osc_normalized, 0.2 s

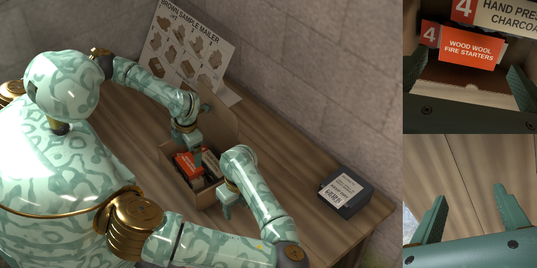R 382 -210 141, 1 0 -100, 99 -15 1, 57. L 429 53 119, 1 1 -100, -17 -99 -1, 97. Base. Camera -156 -729 1283, 42 52 -74, 75 -66 -4

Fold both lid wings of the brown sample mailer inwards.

[0.000, 0.000, 0.000, 0.000, 0.000, 0.000, -0.03, -0.004, 0.001, 0.053, 0.000, 0.000, 0.000, -0.77, 0.000, 0.000, 0.000]
